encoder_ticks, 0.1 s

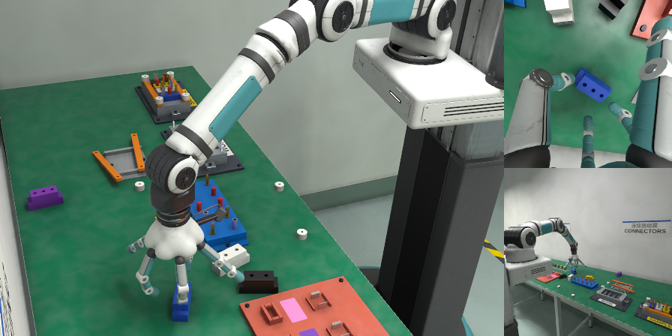R joints -29 73 52 0 55 -27, 678 337 64, 0 -1 -100, 56 83 -1, 74, tips 0 -46 147, 113 -37 129, 26 36 146, -26 36 146, -113 -37 129. Torso joints 783. Base. Camera 797 1233 884, -23 -81 -53, -97 26 3
1722,2876,2642,2044,2676,1736,74,0,-46,147,113,-37,129,26,36,146,-26,36,146,-113,-37,129,783,0,0,2048

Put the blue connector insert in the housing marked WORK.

1721,2881,2636,2045,2674,1736,74,0,-46,147,113,-37,129,27,37,146,-27,37,146,-113,-37,129,783,0,0,2048
